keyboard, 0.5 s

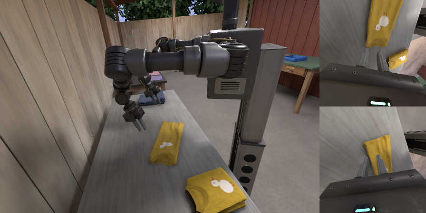R -60 485 1029, 36 93 -10, 90 -37 -24, 22. L -145 486 706, 36 93 -10, 89 -37 -25, 25. Base. Camera 680, -4 45 89, 100 9 0

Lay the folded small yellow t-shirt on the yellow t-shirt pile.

R> a1 s1 L> s1 B -50 -4 8.7
